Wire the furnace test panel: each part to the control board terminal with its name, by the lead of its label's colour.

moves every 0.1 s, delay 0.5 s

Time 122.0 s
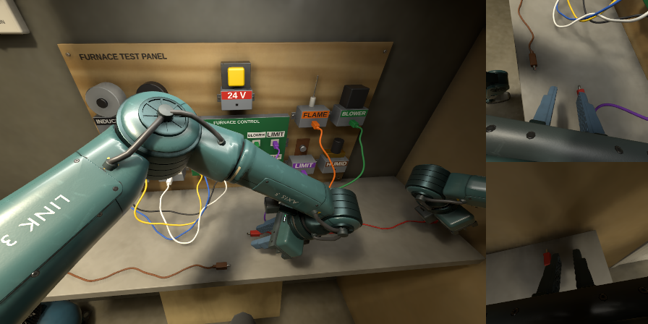C534 R633604331571570505508500400020e627537266 L507605321442577527533492594032e473527303 E500535

R503513513 L501512512e497518503
R501512505 L500513504e496519503
R500512501 L499514501
R500509500 L500510501
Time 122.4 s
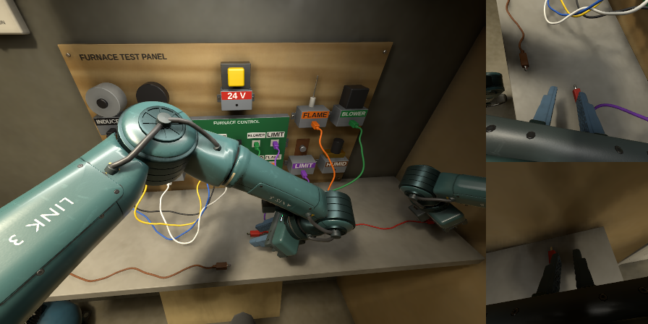C534 R634609338570571505507500400020e623539273 L507609326444577531540491591032e471532304 E500535

R500505500 L501505500
hold
hold
R500502500500500500480 L500502500500500499468
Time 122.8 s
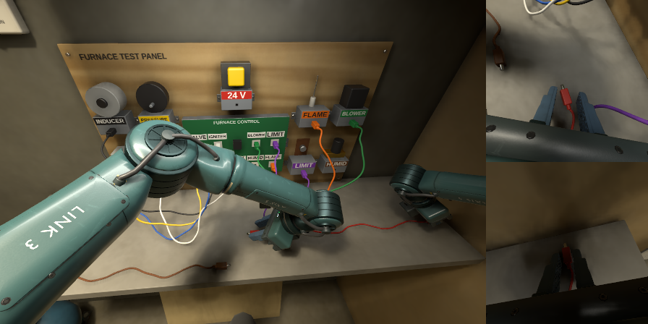C534 R635614343570571505507500400020e620541277 L507614331445577533542492590032e470539305 E500535

hold
hold
L501502502
hold
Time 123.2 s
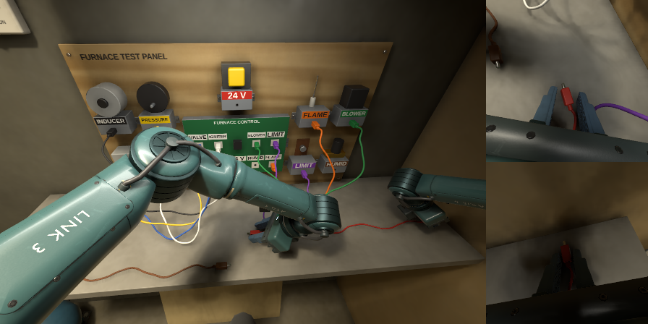C534 R635615343571571506508500400020e620541278 L507616331445577533542491590032e471539305 E500535

hold
hold
hold
R500492497 L501491498
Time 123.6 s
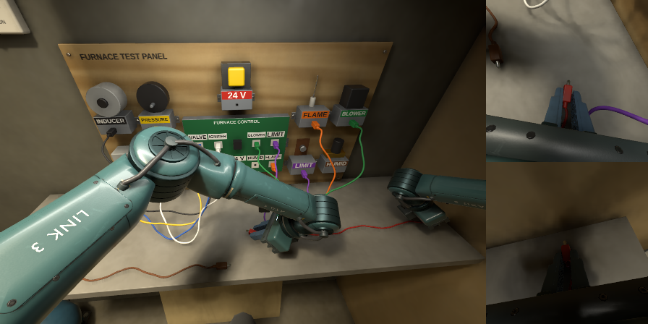C534 R635615343571570505507500400012e620541278 L507616331445577533542491591012e471539305 E500535

R501482492 L501481493
R502476479 L501476482
R502475469e517490467 L502477474
R503471470500498500500e516491465 L503476475500501501500
R501465477500496500500 L502473480499503501500
R495457488500494499500 L500469489499506501500
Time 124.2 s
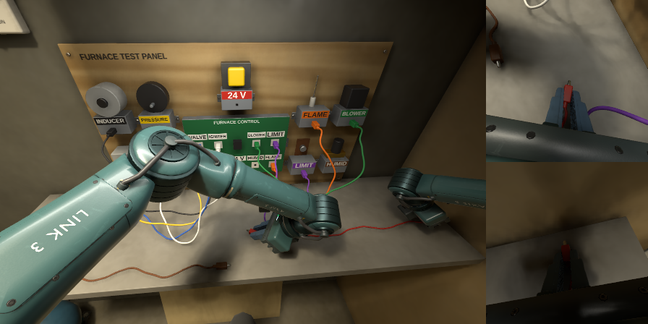C534 R635613341571571506508500400012e622540274 L507613330446577533542491590012e470536305 E500535

R487453496500491499500 L499466496499510501500
R472459500500489499500 L498464499499513501500
R459470500500488500500 L498464499499514501500e487469495
R451481499500487500500 L496464500499515501500e487464491
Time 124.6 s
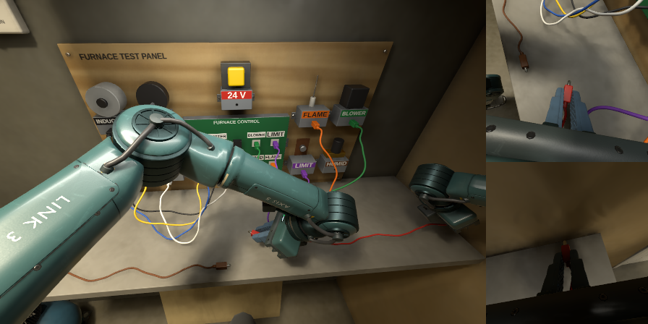C534 R636601330570571508510500401012e629536260 L508603320446577534543491590012e469529305 E500535

R448489499500486500500 L495465499499516502500e483467491
R446493499500485500500 L494465498499517502500e479470491
R446495499500485500500e490486522 L492466499499517501500e477466487
R446495499500485501500 L490466499499518501500e473468487
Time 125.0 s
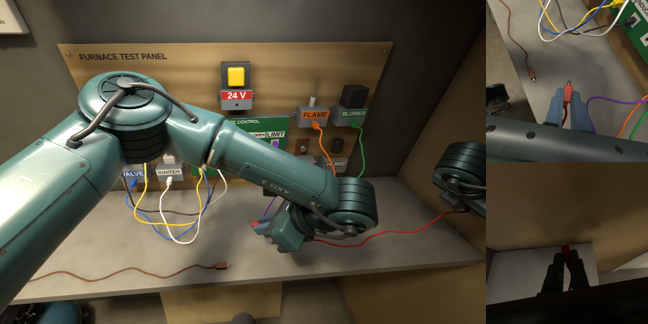C534 R626583328568571518525501403012e630534255 L507588318451577542558492581012e464517304 E500535

R445496499500484501500 L488467499499518502500
R445498500500484501500 L486468500499517502500
R445499500500484500500 L485468500499517501500
R445499501500483500500 L483469501499516501500
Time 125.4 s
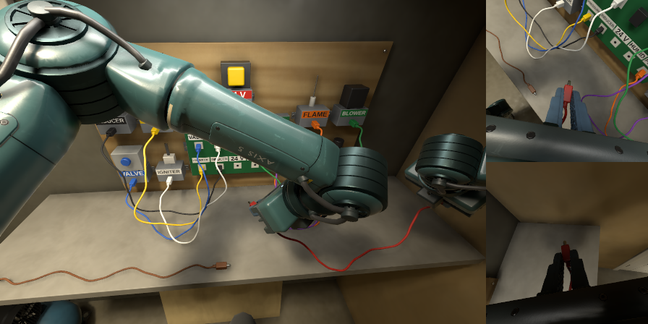C534 R604578327563570532545500411012e627529263 L505572318462576552576495564012e455502299 E500535

R444499501500483500500 L481470501499515502500
R444499502499483501500 L480471502499515502500
R444499503500483501500e467488528 L478473503499514501500
R445500504500483500500 L475475505499510501500
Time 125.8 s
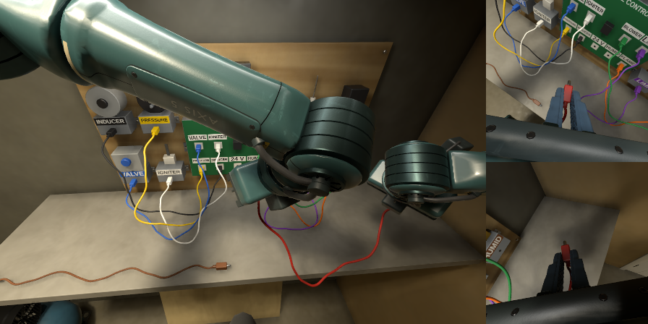C534 R580577327554570546565501424012e618524277 L499557317476577560591497541012e439494295 E500535

R445501505500483500500 L474476507500507501500
R445502507500484501500 L473478508
R445503510500484501500 L471481510500501500500
R446504513500484500500 L470485514
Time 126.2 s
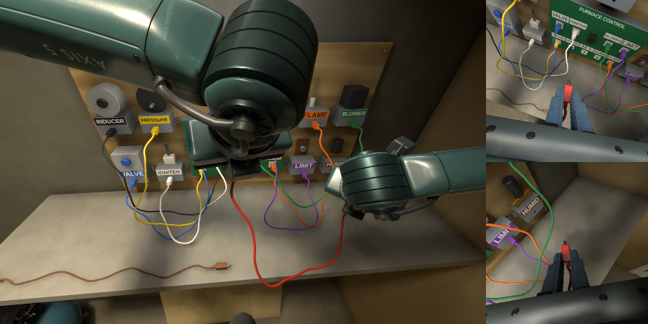C534 R555576327540571558582500443012e604520290 L491544318489577563598499518012e420492290 E500535

R448506517500485500500 L470490517
R451508524501485501500 L471497520
R456511530501486501500 L473503522e480513493
R464513536500487500500 L477508524e484512495
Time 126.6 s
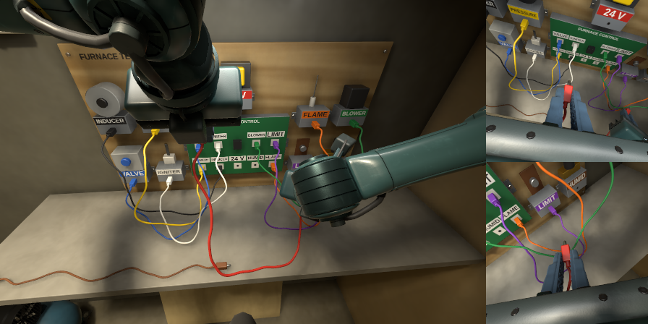C534 R530577330524571567594501465012e588518301 L479534321494577564600500509012e405495284 E500535

R472515540500487500500 L480513524e487515499
R482515540501490500500 L486516521e491518505
R490513536501493500500 L491516518
R496510529501495501500 L495513514500500500500
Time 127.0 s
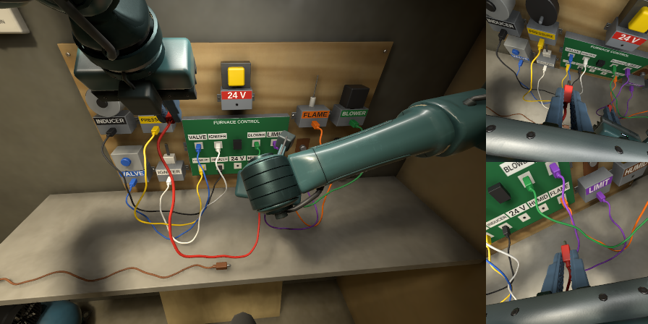C534 R508580339509570570599501487012e575521306 L466531329495577564600499509012e395500281 E500535

R499508521500497500500 L497509510
R500504512500499500500 L498505505
L499502501
R501500500
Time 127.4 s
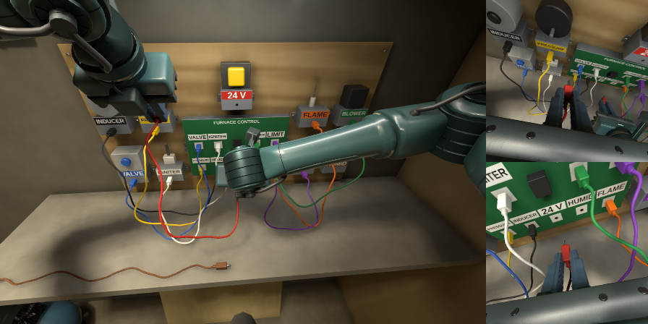C534 R497586355497571571600500503012e570527309 L459536338495577564600499509012e391507282 E500535

hold
hold
hold
hold
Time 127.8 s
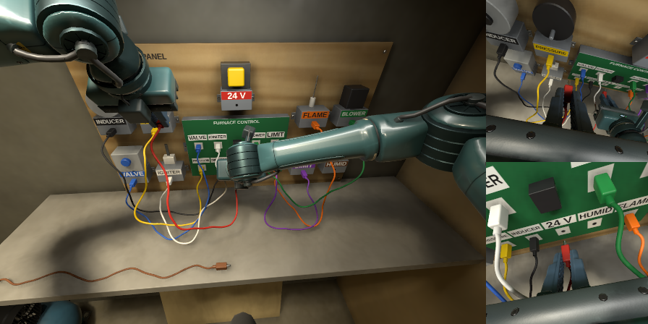C534 R495589363494570571600501508012e570529309 L457540342495577564600499509012e390509282 E500535

R500501506
R500502512501500499500
R500503512
R499502509
R499501508
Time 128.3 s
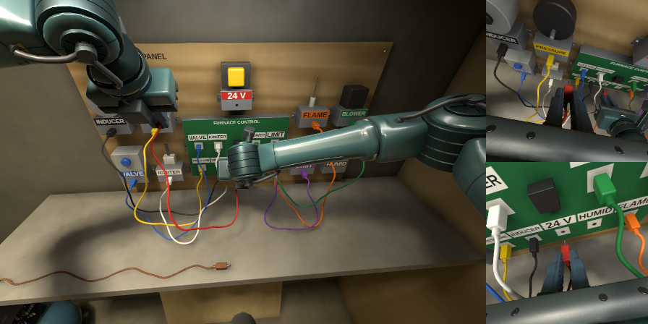C534 R496589363494570571600501507012e570529309 L457540342495577564600499509012e390509282 E500535

R500501508
R501501510
R501501512
R500501515
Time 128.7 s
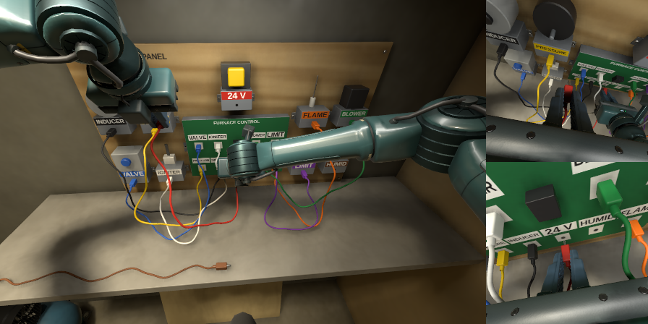C534 R496590367495570571600500507012e569530310 L457540342495577564600499509012e390509282 E500535

R500501516
R501501515
hold
hold
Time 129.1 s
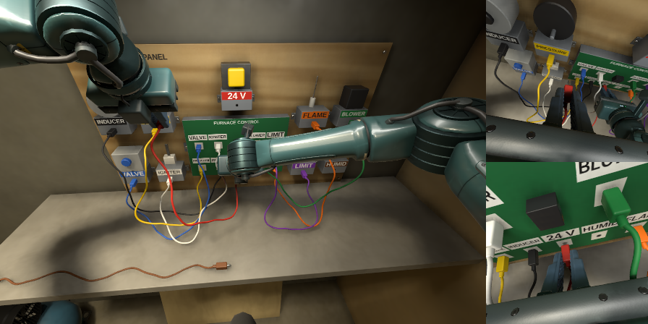C534 R495590369494570571600500508012e568530310 L457540342495577564600499509012e390509283 E500535

hold
R501502510
R501502505
R501501502
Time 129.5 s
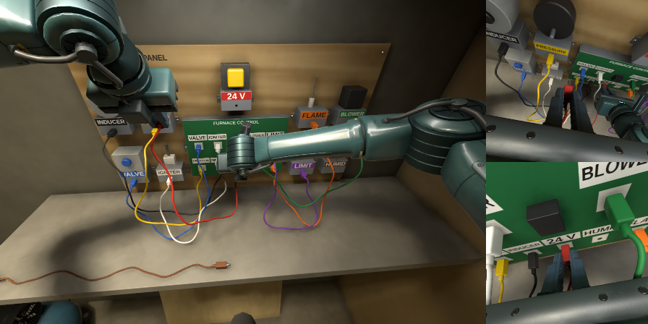C534 R495590371495571570600500508012e567530311 L457540342495577564600500509012e390509283 E500535

R501501499
R501501498
hold
hold
R500500500500500500500
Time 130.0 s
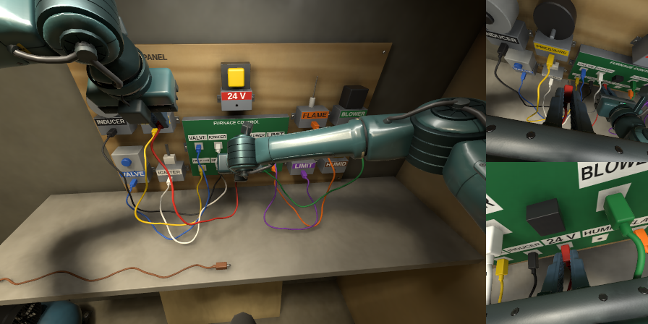C534 R495590370494570571600500508012e568530310 L457540342495577564600499509012e390509283 E500535

hold
hold
hold
R501500499500500500510
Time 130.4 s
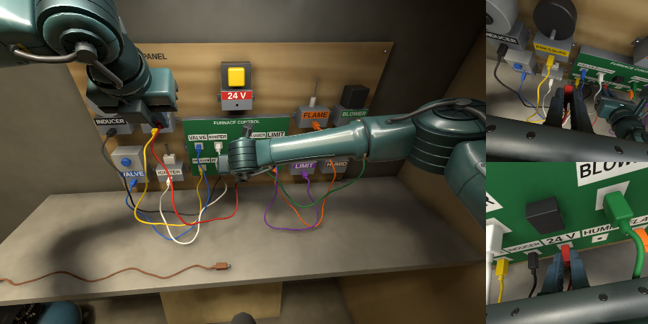C534 R495590370494569572600500508012e568530310 L457540342495577564600499509012e390509282 E500535

R501500499500500500508
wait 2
R500499496500501500500 L502500501
R502497487499502500500 L507500501
R505495476499504500500 L513499502
